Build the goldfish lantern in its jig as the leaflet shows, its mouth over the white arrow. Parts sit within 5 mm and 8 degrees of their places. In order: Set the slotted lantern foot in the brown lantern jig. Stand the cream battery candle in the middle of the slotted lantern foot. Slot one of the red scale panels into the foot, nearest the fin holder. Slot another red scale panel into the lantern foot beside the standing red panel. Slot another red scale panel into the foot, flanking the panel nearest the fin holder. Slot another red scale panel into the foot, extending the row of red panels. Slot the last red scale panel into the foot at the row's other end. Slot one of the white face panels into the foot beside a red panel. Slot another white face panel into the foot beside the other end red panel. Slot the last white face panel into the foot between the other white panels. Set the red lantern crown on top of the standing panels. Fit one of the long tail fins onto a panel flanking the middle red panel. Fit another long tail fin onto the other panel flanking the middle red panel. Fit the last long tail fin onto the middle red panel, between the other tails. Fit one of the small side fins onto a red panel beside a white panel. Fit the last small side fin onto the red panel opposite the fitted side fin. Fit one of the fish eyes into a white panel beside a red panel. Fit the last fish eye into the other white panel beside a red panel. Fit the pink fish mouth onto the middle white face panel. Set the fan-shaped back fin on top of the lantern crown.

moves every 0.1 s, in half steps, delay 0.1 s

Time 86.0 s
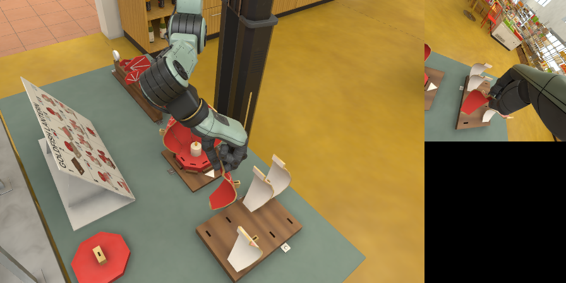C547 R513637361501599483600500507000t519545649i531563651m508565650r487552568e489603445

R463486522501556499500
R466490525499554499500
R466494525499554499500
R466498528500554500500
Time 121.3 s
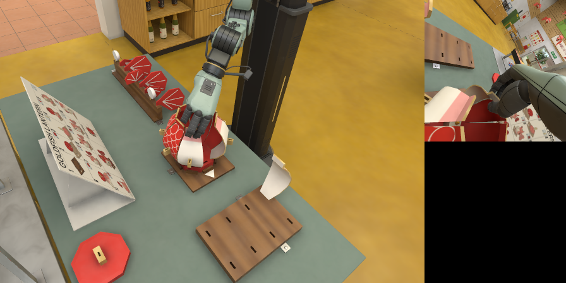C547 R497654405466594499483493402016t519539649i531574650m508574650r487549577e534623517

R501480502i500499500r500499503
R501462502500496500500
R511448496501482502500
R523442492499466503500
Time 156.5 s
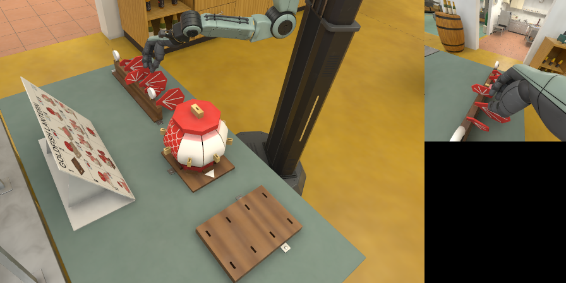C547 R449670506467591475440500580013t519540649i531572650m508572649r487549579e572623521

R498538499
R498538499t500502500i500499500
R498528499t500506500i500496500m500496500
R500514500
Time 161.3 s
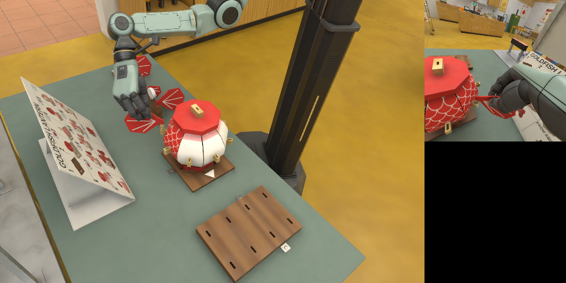C547 R458658424533594491485496401000t520548648i531566650m508567649r487551568e517605496

R507502504
R503502502500504500500
R500502500
R500504500
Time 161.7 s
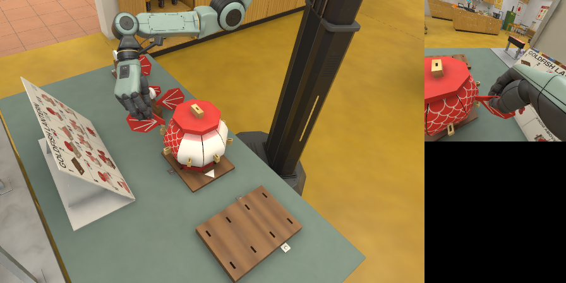C547 R459659425533594490479497402000t520548648i531566650m508567649r487551568e520607497

R501502498i498494497m499493496r500501500
hold
hold
hold
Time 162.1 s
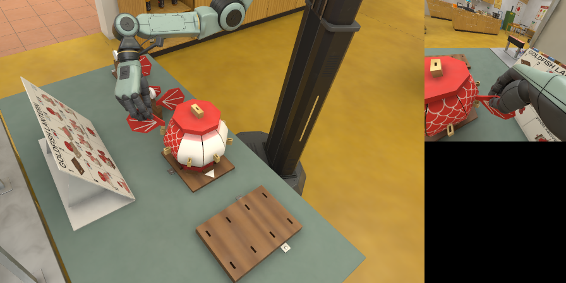C547 R459659424533594490479497402000t520549648i531567649m508567649r487552568e520607497

R499504502
R499506502
R500508500
R500508500
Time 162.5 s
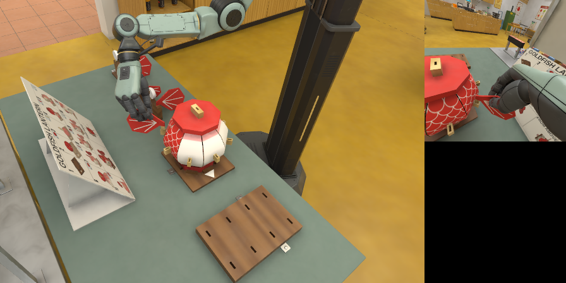C547 R459660425533594490479497402000t520549648i530567649m508567649r487552568e520607497

R500506500
R500504500
hold
hold
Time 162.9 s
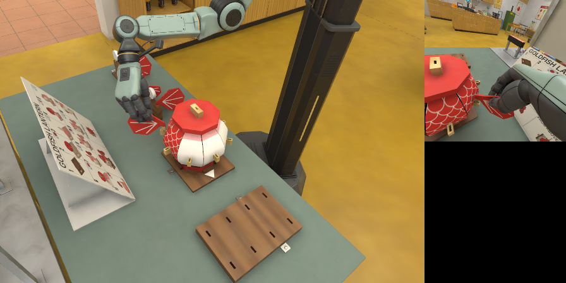C547 R459661424533594490479497402000t519549648i530566649m508567649r487552568e520607497

R500494500
R498488499501498503500
R497488498501494505500
R498490496503492506500
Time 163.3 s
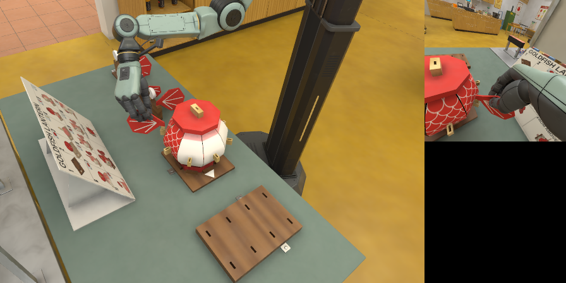C547 R459660424532594491479497402000t519549648i530567649m508567649r487552568e520607497

R499496497504494505500
hold
R500502500
R500502500
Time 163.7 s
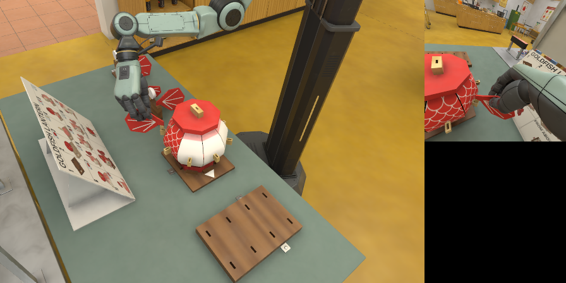C547 R459659424530595494484499401000t519549648i530567649m508567649r487552568e519606496

hold
hold
R503500499
R504502500
R504504500
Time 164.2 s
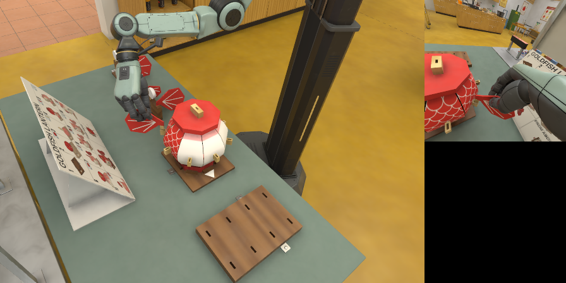C547 R459659424530595494484499401000t519549648i530567649m508567649r487552568e520606496

R502506501
R500508500
R498508499
R500504500
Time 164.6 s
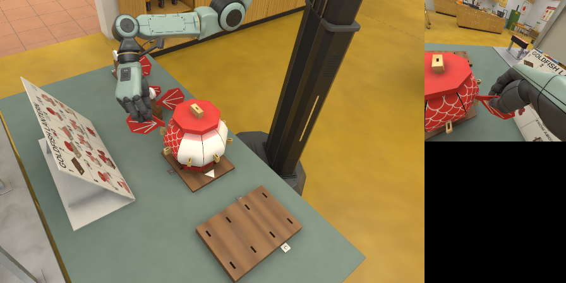C547 R459661424530595494484499401000t519549648i530567649m508567649r487552568e520606496

R500502500
Rt501513496i499493499
hold
hold
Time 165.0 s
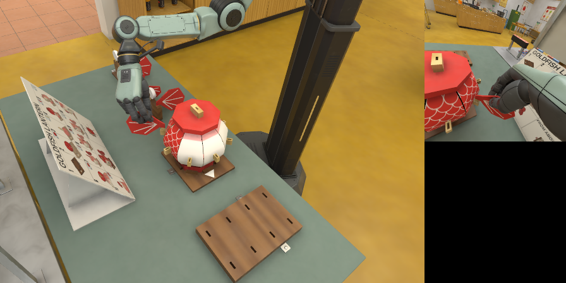C547 R459661424530595494484499401000t519548649i531567650m508567649r487552568e520606496

hold
R500506500498500499500
R499510502
R499512502498498499500
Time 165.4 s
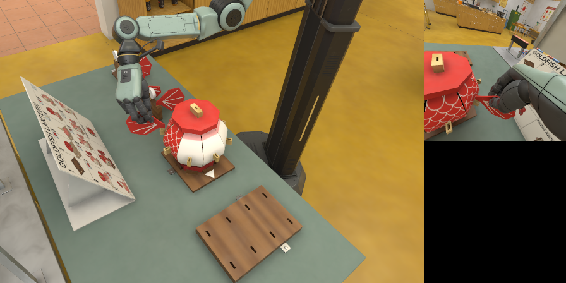C547 R459662424530595493484498401000t519548649i531566650m508567649r487552568e520606496

R499512502498498499500
R499510502
hold
hold
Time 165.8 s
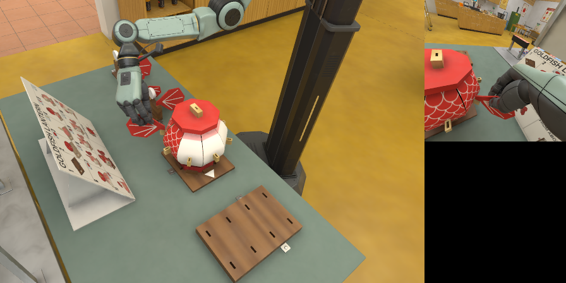C547 R459664424531595493484497401000t519548649i531566650m508567649r487552568e519606496

hold
hold
Rt500510496i499495498m500495498
Rt500503499i500498499m500498499
Rt500499500i500501500m500501500
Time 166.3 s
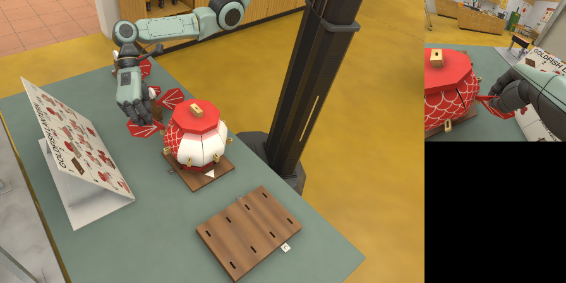C547 R459664424531595493484497401000t519548649i531566650m508567649r487552568e519606496

hold
Ri500501500m500501500
Rt500499500i500501500m500501500
Rt500497500i500503500m500503500
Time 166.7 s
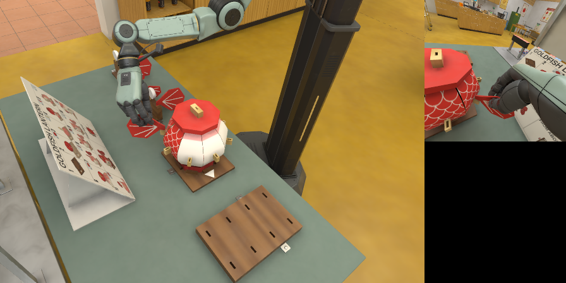C547 R459664424531595493484497401003t519546649i531568651m508569649r487552568e519606496

Rt500493500i500506500m500506500r500499503
Rt500495500i500504500r500499506
Rm500502501r500499506
R500498500m500499501r500499506
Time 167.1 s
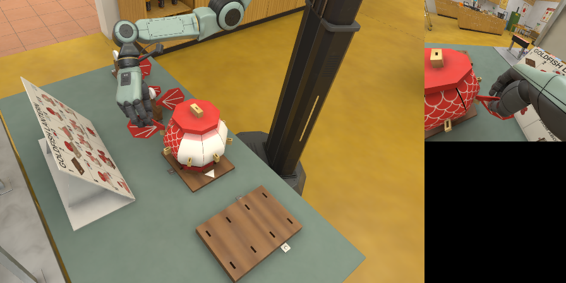C547 R459664424531595493484497401014t519540649i531573650m508574649r487550573e519606496

R502480501r500498505
R502462501500502500500r500498505
R501452505499510502500m500499500r500499503
R503448511499520502500
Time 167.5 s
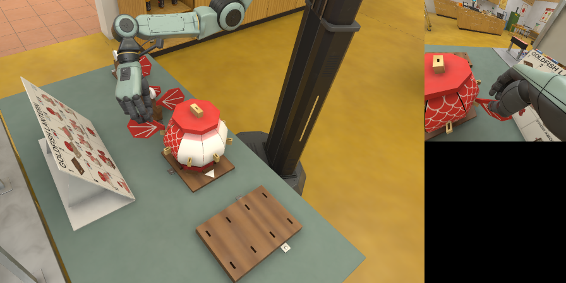C547 R459657424530595491481497402013t519540649i531573650m508573650r487548579e521608497

R506456517501534503500
R505466524502544504500
R508474530502550504500
R508478533504552505500
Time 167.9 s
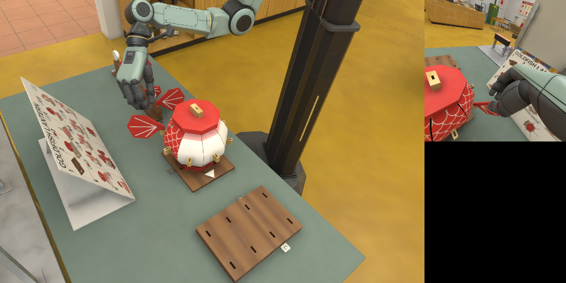C547 R460649429523596484452497413013t519540649i531573650m508572650r487548580e533615503

R511484537504554505500
R511488541504554505500
R510492546507552504500
R510496550508552502500
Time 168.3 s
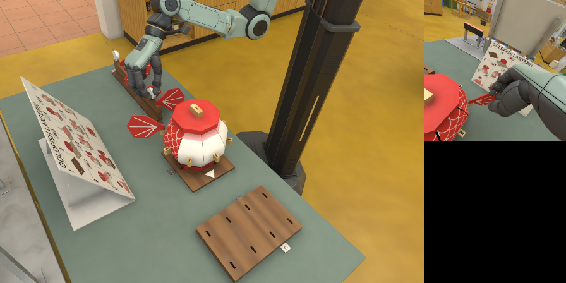C547 R462646437513597480424497435013t519540649i531573650m508572650r487548580e545619508

R511500553507554504500
R512504554507554504500
R514508555508552502500
R511510555509552501500
